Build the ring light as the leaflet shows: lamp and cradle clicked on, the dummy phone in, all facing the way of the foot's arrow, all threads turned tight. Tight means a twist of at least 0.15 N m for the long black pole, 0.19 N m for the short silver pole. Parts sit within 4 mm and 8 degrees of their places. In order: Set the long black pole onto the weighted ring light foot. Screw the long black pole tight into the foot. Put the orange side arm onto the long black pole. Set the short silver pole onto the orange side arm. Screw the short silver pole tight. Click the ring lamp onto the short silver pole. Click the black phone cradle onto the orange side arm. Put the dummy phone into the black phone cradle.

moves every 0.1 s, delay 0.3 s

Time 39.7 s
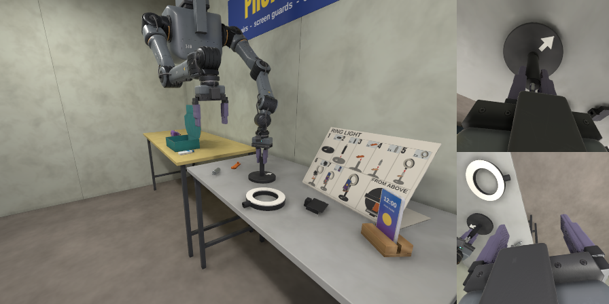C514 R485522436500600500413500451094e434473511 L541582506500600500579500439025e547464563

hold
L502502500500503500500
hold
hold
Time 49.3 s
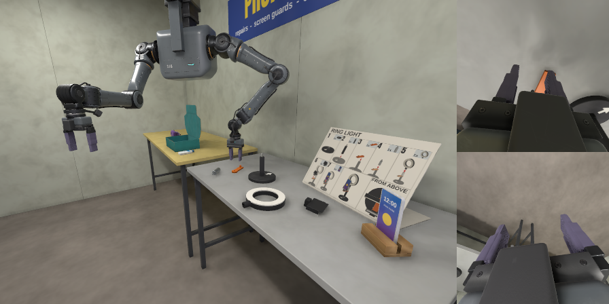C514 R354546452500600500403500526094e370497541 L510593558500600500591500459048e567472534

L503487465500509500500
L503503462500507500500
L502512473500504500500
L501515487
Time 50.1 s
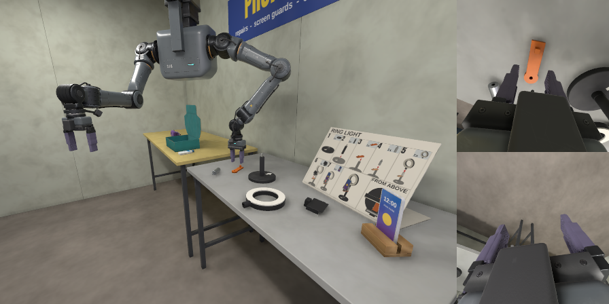C514 R354546452500600500403500526094e370497541 L511592541500600500584500446048e568467530

hold
L500509499
L500519499
L499521499500501500500
L500518499500501500490
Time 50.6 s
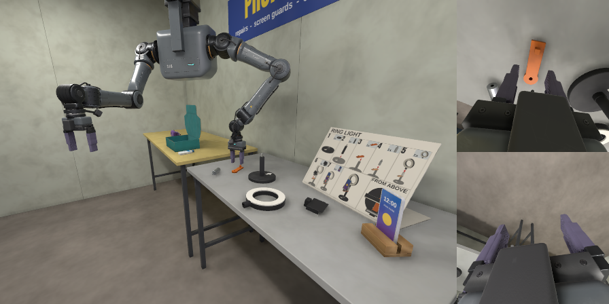C514 R354546452500600500403500526094e370497541 L511593541500600500584500446048e568468529

L501512499
L500506500
hold
hold
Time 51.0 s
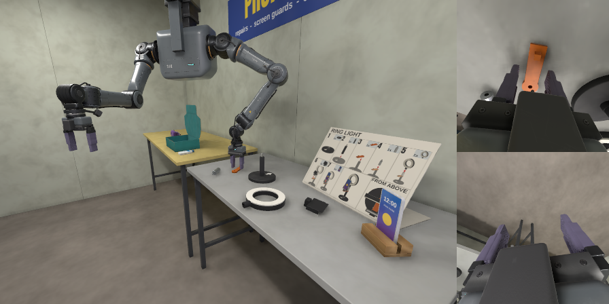C514 R354546452500600500403500526094e370497541 L511601541500600500584500446048e564474529

L501500499500500500462
hold
L500500500
hold
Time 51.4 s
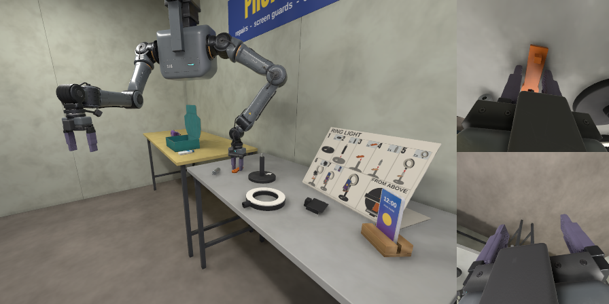C514 R354546452500600500403500526094e370497541 L511603541500600500584500446038e563475529

hold
hold
L502481500
L508463500500502500500
L526460500500506500500
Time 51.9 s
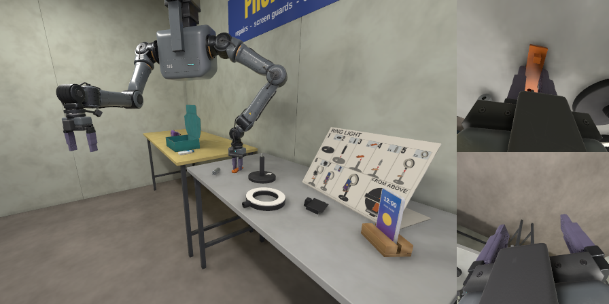C514 R354546452500600500403500526094e370497541 L511603541500600500584500446026e563475529

L540465500500510500500
L547468495500513500500
L547470487500515500500
L543469477500515500500
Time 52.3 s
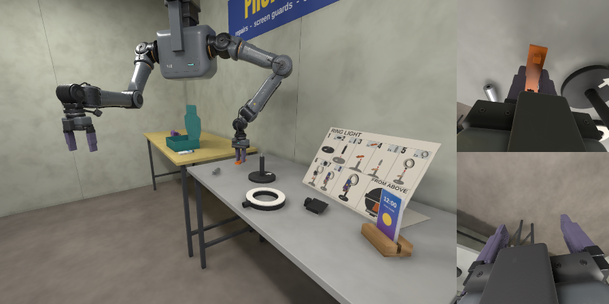C514 R354546452500600500403500526094e370497541 L519588541500600500580500440026e570464531

L538468470500516500500
L531469463500516500500
L524471458500515500500
L516477455501513500500
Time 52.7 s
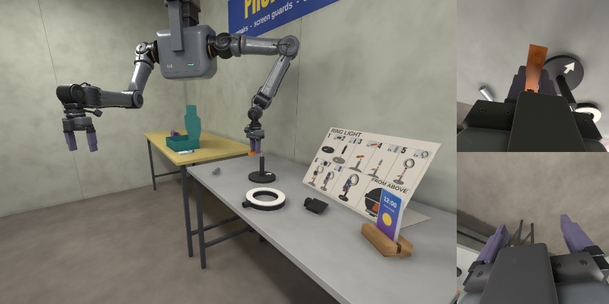C514 R354546452500600500403500526094e370497541 L539574534500600500565500424026e579441536

L510485457501511500500
L504500472500506500500
L501512490
L500512499500501500500
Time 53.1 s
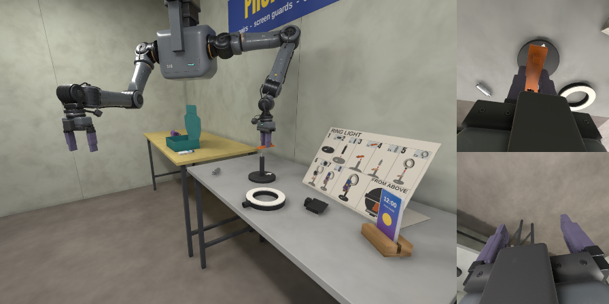C514 R354546452500600500403500526094e370497541 L549562515500600500546500411026e581429540

L500506500
L500502499
hold
L500500500
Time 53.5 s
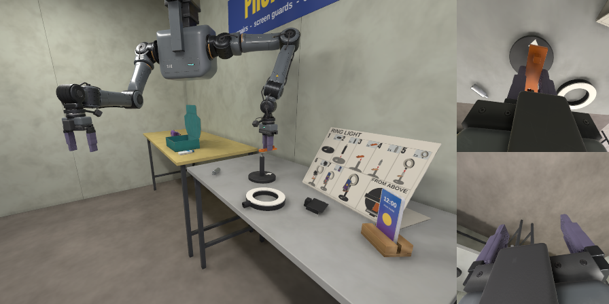C514 R354546452500600500403500526094e370497541 L549566511500600500542501409026e580432538

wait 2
L500502501499499500500
L501505501
L501506501
L500505500
L500505500
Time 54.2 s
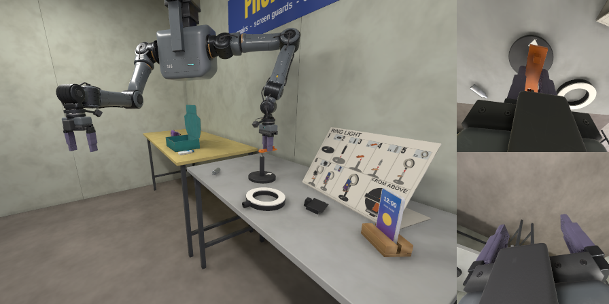C514 R354546452500600500403500526094e370497541 L549566510500600500543500410026e580433537

L500506501
L500506501
L500505500
L500505499
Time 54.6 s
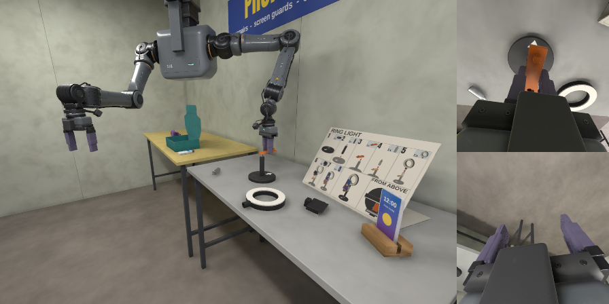C514 R354546452500600500403500526094e370497541 L550569511500600499543500410026e580435537

L500505500
L500505500
L500505500
L500503500
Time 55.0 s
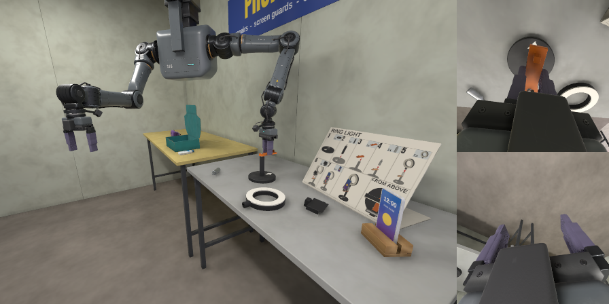C514 R354546452500600500403500526094e370497541 L550572511500600499543500410026e579437536

L500500500
hold
hold
hold
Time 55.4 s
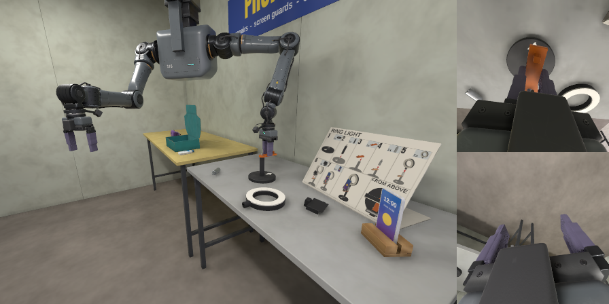C514 R354546452500600500403500526094e370497541 L550573511499600499543500410026e579438535

hold
hold
L500500500500500500518
hold
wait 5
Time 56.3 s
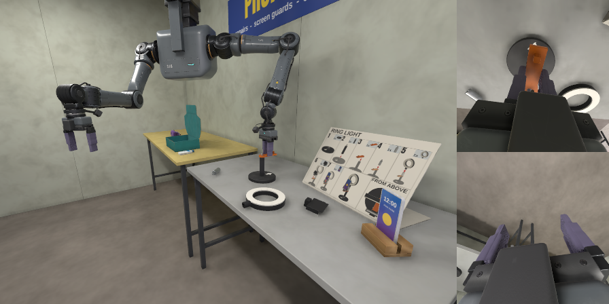C514 R354546452500600500403500526094e370497541 L550573511500600499543500410028e579438535

hold
L499479502500497500500
L496460505501492499503
L489469514502476498500
L478489523502459499500
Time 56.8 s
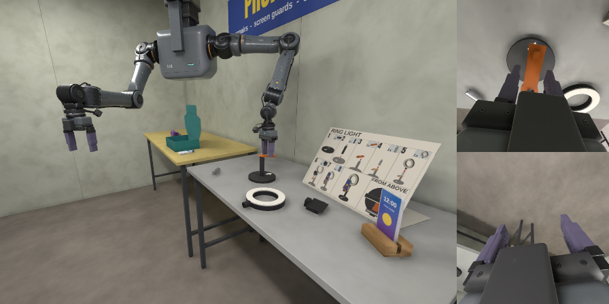C514 R354546452500600500403500526094e370497541 L549572511499600500544500410044e579438535

L473503528503452498500
L474509527503451497500
L474511523502451496500
L473512521502451495500
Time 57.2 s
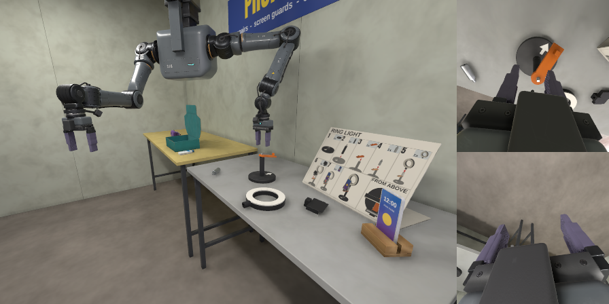C514 R354546452500600500403500526094e370497541 L543561518501600502579500439047e580430539

L471512517502451495500
L470512513502451494500
L471511511501452493500
L471511510501452493500
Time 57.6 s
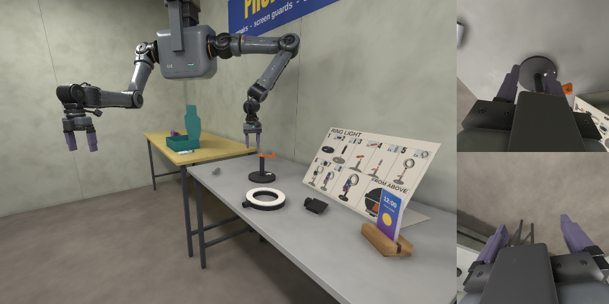C514 R354546452500600500403500526094e370497541 L531567528504600508599495509047e579439535

L470512510501451492500e482533484
L470512509500451491500e479534484
L469511506500452490500e477535486
L469511506500452490500e475535488
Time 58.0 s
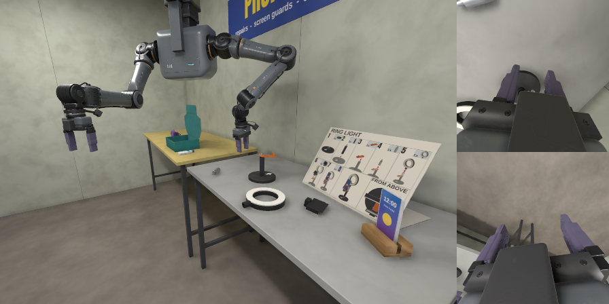C514 R354546452500600500403500526094e370497541 L517572533506599514566486574047e574453529

L468511502499452489500e473534489
L468512500499452489500e471533491
L466512496499452488500e468532491
L466512494499452487500e465530491
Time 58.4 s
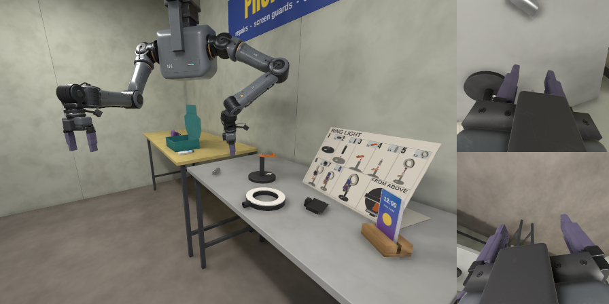C514 R354546452500600500403500526094e370497541 L503577535508598519496481598047e564469522

L465513491498453487500e464527490
L468516491498458488500e464520487
L480520495499472491500e473514492
L491521497499487496500
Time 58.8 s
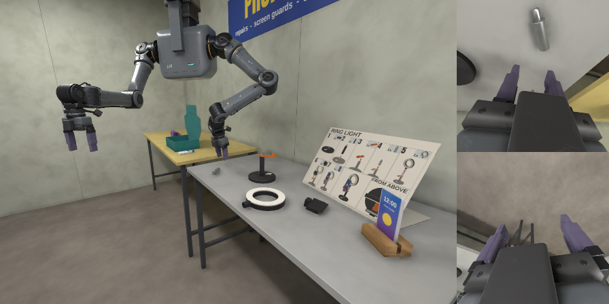C514 R354546452500600500403500526094e370497541 L488582533511596525428490569047e550483518

L498515500499495499500
L500507500
L500502499500500500500
hold
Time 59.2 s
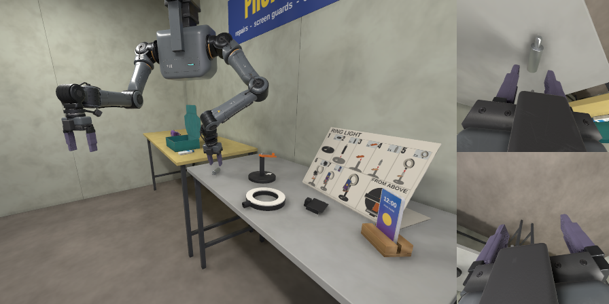C514 R354546452500600500403500526094e370497541 L481591531512595527408500539047e538490515

L500500500
hold
L500502500
L500510500
L500518500
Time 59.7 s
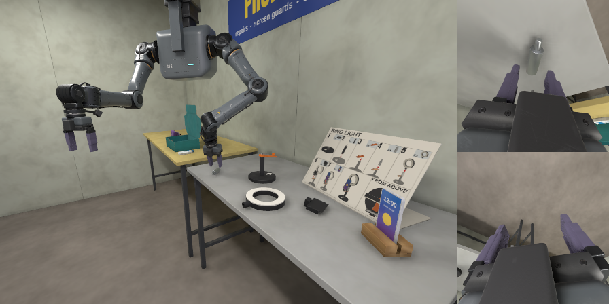C514 R354546452500600500403500526094e370497541 L481592531512595527408500539047e537491516

L500520500
L499518500500500500490
L499512500
L500505500
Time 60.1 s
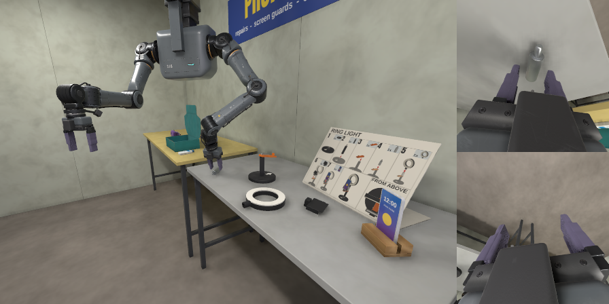C514 R354546452500600500403500526094e370497541 L481597531512595527408500539047e536492516

L500501500
hold
L499500500500500501463
hold
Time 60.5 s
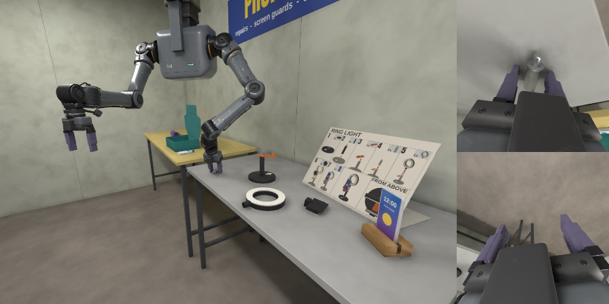C514 R354546452500600500403500526094e370497541 L481602531512595527408501539041e534494517

hold
hold
hold
hold
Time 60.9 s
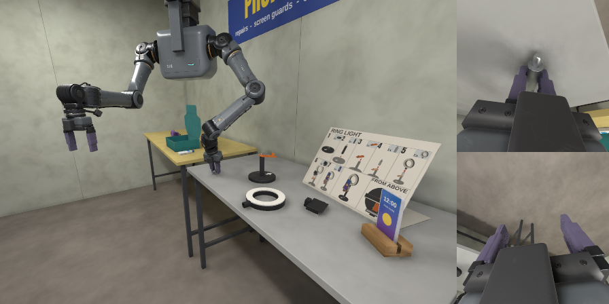C514 R354546452500600500403500526094e370497541 L480602531511596527408500539024e534494518

L502481497500501502500
L505462492500504505500
L516461477500510515500
L525468467501516526500
L533471463499519533500
L535472463495520536500
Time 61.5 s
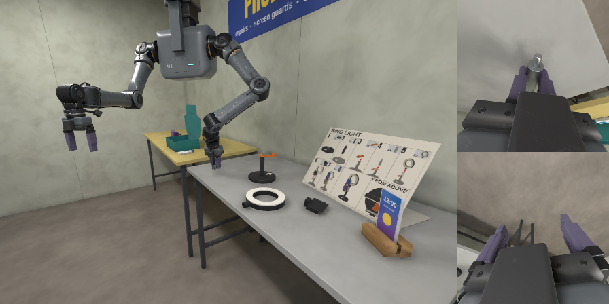C514 R354546452500600500403500526094e370497541 L482591528506596527410493543024e540490517

L539472469490521537500
L543470474486521538500
L546469478483519538500
L548468482480516538500
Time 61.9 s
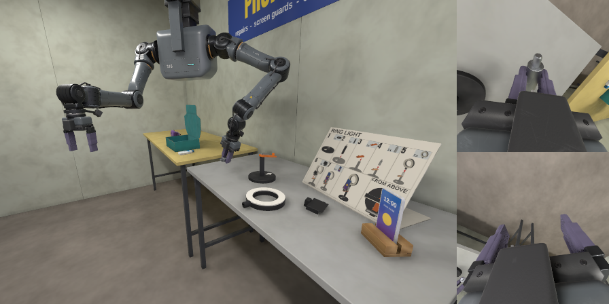C514 R354546452500600500403500526094e370497541 L496579513467591526439458568024e564468522

L550468489477514536500
L552469496475511534500
L550473501476507531500
L546477506478505527500
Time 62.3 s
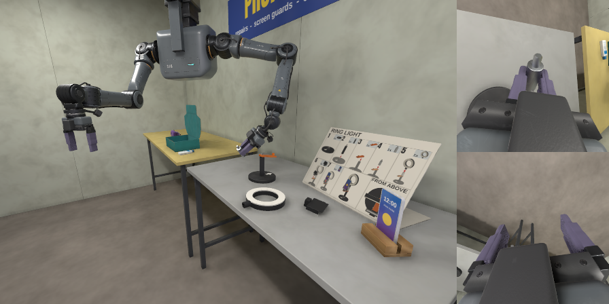C514 R354546452500600500403500526094e370497541 L516565504427566518486460591024e575451530

L534488508483503519500
L520501507490502510500
L509506504496501505500
L503505501
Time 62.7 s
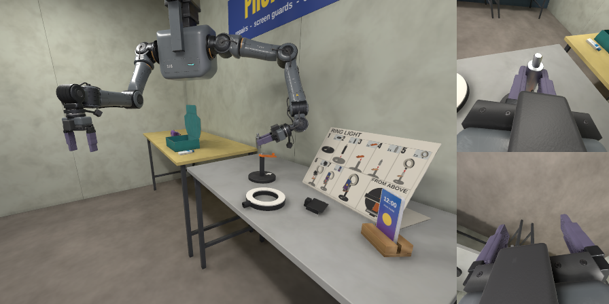C514 R354546452500600500403500526094e370497541 L537554506407535509507493600024e577450535

hold
hold
hold
L499508499
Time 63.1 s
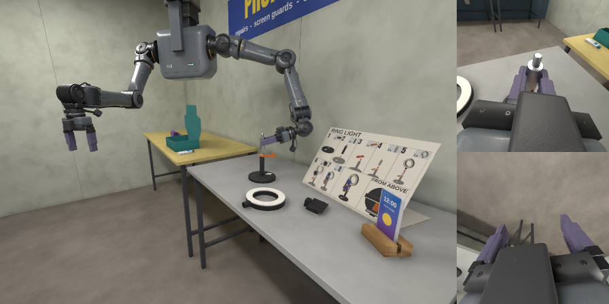C514 R354546452500600500403500526094e370497541 L541555507405529508508500600024e575457536

L499514499499500500500
L498512500
L500507500
hold
hold
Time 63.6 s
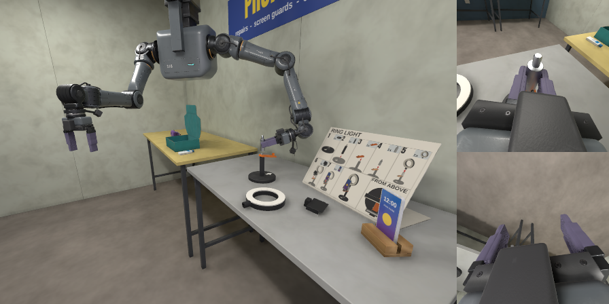C514 R354546452500600500403500526094e370497541 L540559507405529508508500600024e574460536

hold
hold
L500501501501500500500
L500503501
L500504500
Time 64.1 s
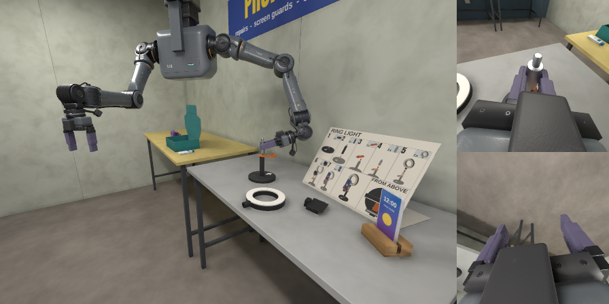C514 R354546452500600500403500526094e370497541 L540560507405530508508501600024e573462536

L500504499
L500504500
L500504500
L500504500
